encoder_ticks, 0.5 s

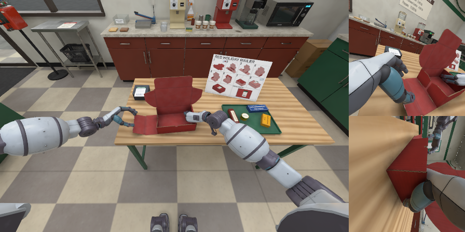R joints 30 39 -40 103 48 -32 -74, 688 -121 28, 79 -1 -61, 0 100 -2, 3, tips 19 44 152, 31 67 152, 7 69 154. L joints 75 71 -104 101 47 15 81, 605 269 86, 6 -81 -58, -99 0 -11, 69, tips 21 -14 153, 30 -105 155, 6 -102 154. Torso joints 544. Base. Head 0 52. Camera 134 0 716, 62 0 -79, 0 -100 0
2392,2490,1597,3224,2594,1682,1203,3,19,44,152,31,67,152,7,69,154,2896,2852,861,3201,2581,2217,2974,69,21,-14,153,30,-105,155,6,-102,154,544,0,0,2048,2049,2640

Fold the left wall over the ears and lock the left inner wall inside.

2388,2486,1597,3218,2586,1690,1201,0,26,78,137,29,51,144,7,55,148,2931,2874,820,3184,2492,2172,2979,49,21,-23,153,30,-92,155,6,-91,154,543,0,0,2048,2049,2640
